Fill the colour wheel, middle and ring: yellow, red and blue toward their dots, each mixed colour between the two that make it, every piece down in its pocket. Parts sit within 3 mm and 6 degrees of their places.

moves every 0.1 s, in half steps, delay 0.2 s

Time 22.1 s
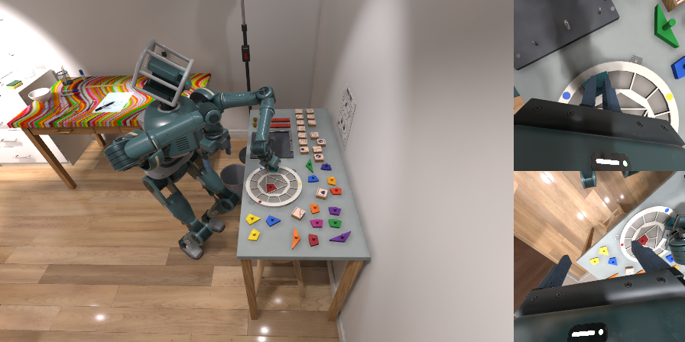C544 R455673442500600500553500585110e390632407 L511734497533585541575503433013e503664545

L498506500503500493500
hold
L500500500
hold
hold
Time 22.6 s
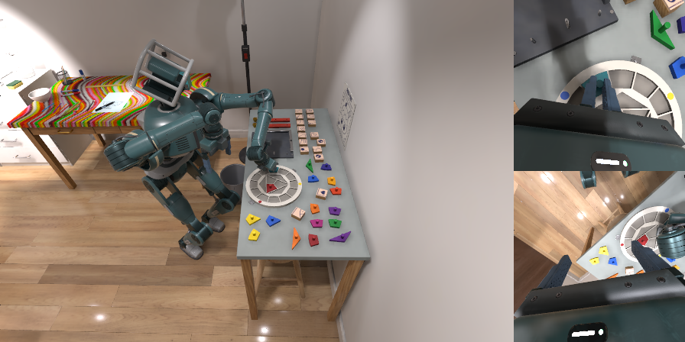C544 R455673442500600500553500585110e390632407 L511735497539581544575500433013e502665542

L500502500
L500504500
L500504500
hold
hold
L500502500500500500516
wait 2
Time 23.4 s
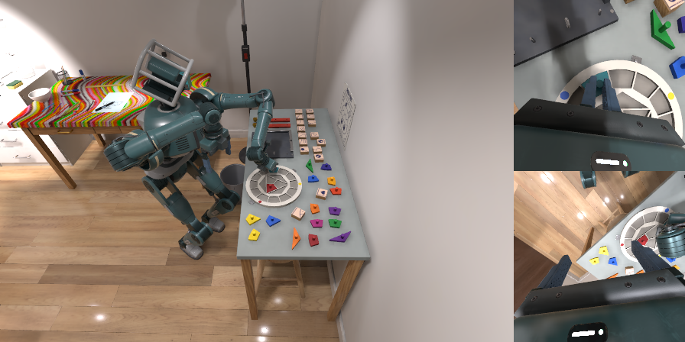C544 R455673442500600500553500585110e390632407 L511735496539581544575500434013e502665542

hold
L500486500
L500464500
L510458503498500502500e493458509
L527472504493498507500e497464521
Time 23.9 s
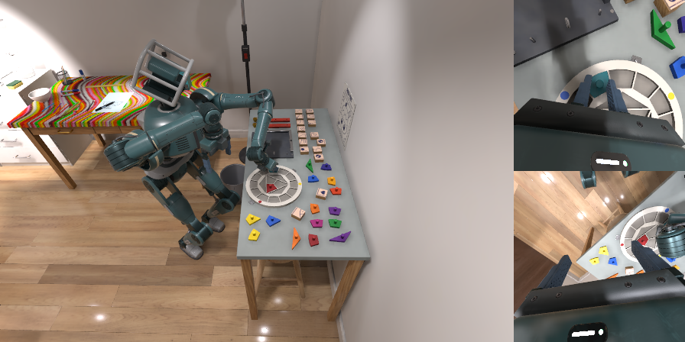C544 R455674442500600500553500585110e390632407 L511734496539581544575500434029e502663542

L551488507486496514500e506488544
L577498513479496519500
L591500515473496522500
L595500515471496522500
L593502513471496522500
